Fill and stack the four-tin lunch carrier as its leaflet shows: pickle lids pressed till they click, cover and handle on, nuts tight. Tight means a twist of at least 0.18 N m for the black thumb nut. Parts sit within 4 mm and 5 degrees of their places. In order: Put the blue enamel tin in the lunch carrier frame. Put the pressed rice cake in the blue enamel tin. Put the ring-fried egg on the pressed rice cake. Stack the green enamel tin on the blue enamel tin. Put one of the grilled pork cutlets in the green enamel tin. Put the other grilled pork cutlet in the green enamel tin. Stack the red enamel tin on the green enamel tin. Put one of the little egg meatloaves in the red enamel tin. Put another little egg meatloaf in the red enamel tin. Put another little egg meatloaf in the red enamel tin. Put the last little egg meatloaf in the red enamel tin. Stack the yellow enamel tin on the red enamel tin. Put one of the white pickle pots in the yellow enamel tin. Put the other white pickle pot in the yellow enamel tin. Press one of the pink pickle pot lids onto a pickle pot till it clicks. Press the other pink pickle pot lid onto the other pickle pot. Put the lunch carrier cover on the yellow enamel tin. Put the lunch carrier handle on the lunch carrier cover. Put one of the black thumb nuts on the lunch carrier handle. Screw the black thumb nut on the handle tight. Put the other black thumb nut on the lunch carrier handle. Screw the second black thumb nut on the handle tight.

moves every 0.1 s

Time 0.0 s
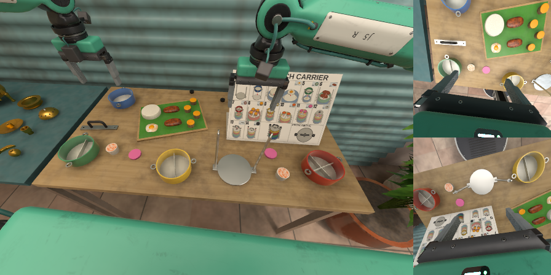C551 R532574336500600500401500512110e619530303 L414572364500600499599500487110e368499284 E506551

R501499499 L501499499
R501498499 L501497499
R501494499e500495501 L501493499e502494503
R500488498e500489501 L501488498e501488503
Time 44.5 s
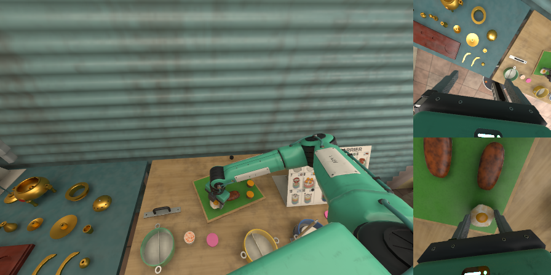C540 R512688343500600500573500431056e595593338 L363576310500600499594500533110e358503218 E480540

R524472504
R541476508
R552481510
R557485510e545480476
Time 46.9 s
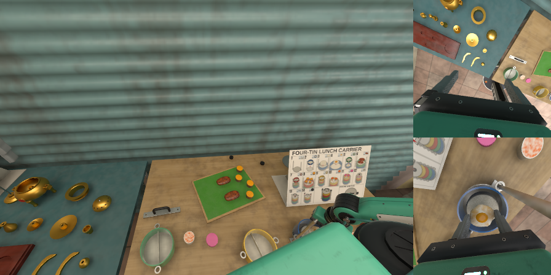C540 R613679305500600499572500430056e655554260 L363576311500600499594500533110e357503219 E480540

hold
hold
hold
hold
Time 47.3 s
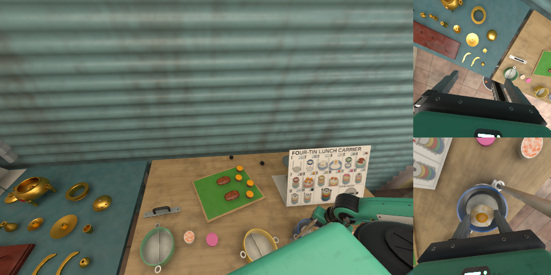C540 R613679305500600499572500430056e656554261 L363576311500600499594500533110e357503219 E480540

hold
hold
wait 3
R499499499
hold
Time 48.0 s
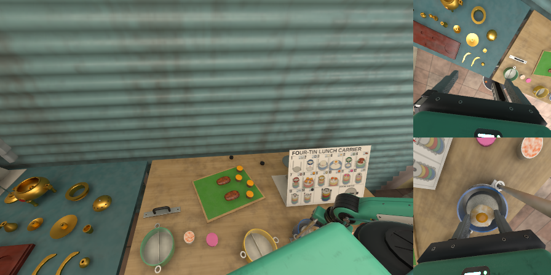C540 R613679305500600499572500430056e656554261 L363576311500600499594500533110e357503219 E480540

hold
R500500499
R500505499
R500510498
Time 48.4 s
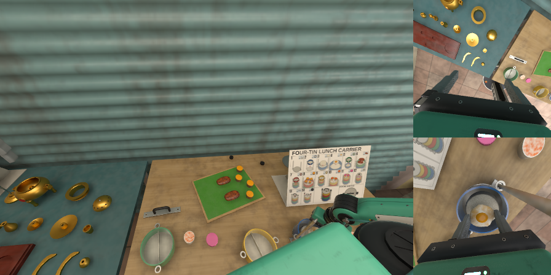C540 R613681305500600500572500430056e656554262 L363576311500600499594500533110e357503219 E480540

R500515499
R500516499e497505521
R500513499e497503519
R500508499e497503514
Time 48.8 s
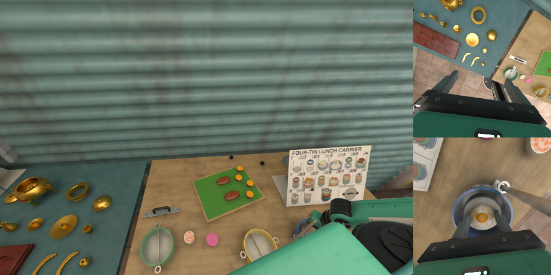C540 R613687305500600499572500430056e655556269 L363576311500600499594500533110e357503219 E480540

R500503499
R500500498500500499511
hold
hold
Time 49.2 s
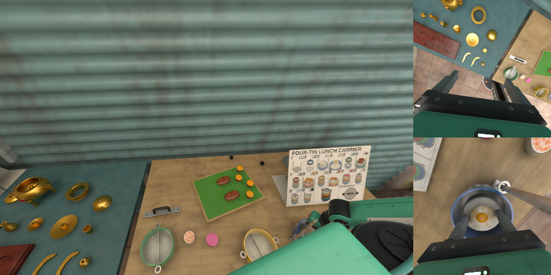C540 R613688305500600499572499430067e654557271 L363576311500600499594500533110e357503219 E480540

hold
hold
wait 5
R500493499
R500485499
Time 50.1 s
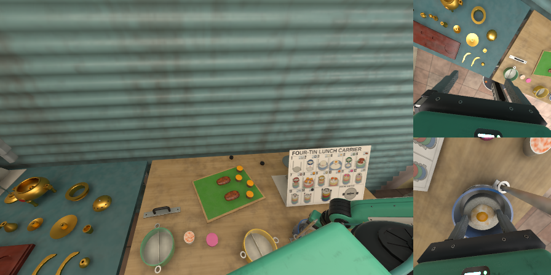C540 R613686305500600499572499430067e654556270 L363576311500600499594500533110e357503219 E480540

R500475499
R499467499
R498457499
R496448500e501480459
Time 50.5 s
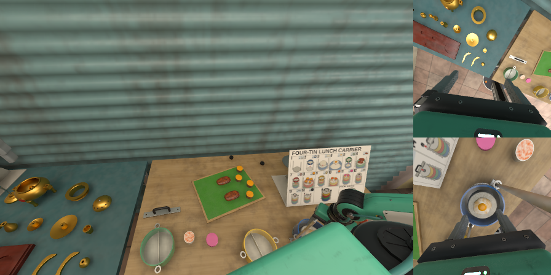C540 R612670305501600499572499430067e655549258 L363576311500600499594500533110e357503219 E480540

R493444501501499501500e498481460
R489443503500498501463e497485467
R482445506500496500500e497492479
R474450511500495500500
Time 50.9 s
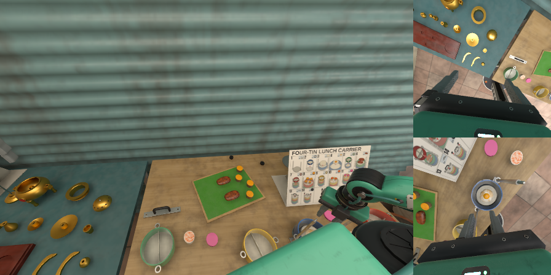C540 R606645308500600500575500434030e654542244 L363576311500600499594500533110e357503220 E480540

R464465515500493500500
R455481519500491500500
R450497522500490500500
R449509522499490500500
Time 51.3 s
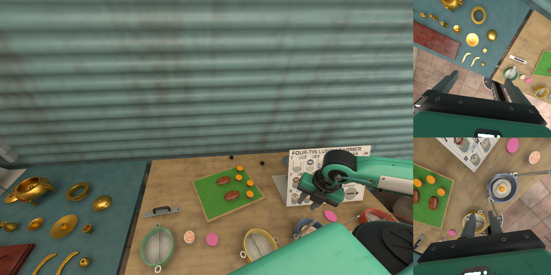C540 R586639317500600500583500444030e655549259 L363576311500600499594500533110e357503220 E480540

R447515521500490500500
R447516519500490501500
R446515516500490501500
R445515514501490500500
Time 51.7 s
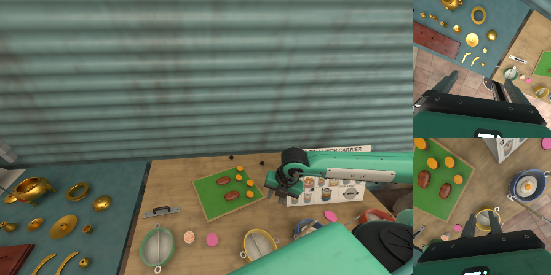C540 R563646325500600499591500458030e648564291 L363576311500600499594500533110e357503219 E480540

R445516511501489500500e464532562
R445516508500489501500e459528557
R444516504501489500500
R444516499501489500500
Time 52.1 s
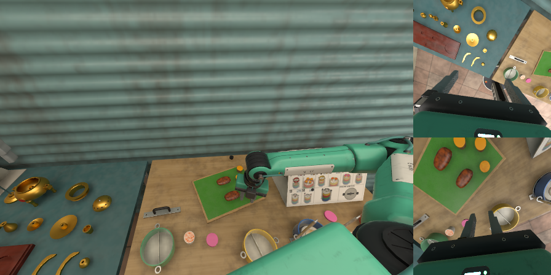C540 R538654328501600500597499474030e631577316 L363576311500600499594500533110e357503219 E480540

R445516494500490501500
R445517490500489501500e447526536
R447516486501489500500e445525531
R447515483501490500500e443525526
